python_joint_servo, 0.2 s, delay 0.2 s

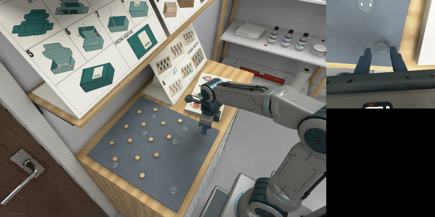R joints -1 -3 -24 123 -1 60 -35, 371 -138 41, 0 0 -100, 21 -98 0, 37. Torso joints 335. Base. Camera 219 368 763, 38 -53 -76, -83 -56 -4
arm.servo_j([-0.019, -0.055, -0.424, 2.144, -0.023, 1.051, -0.609])
arm.gripper.move(0.037)
torso.move(0.335)
base.move(0.000, 0.000, 0.000)

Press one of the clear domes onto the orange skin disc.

arm.servo_j([-0.015, -0.034, -0.428, 2.165, -0.013, 1.011, -0.614])
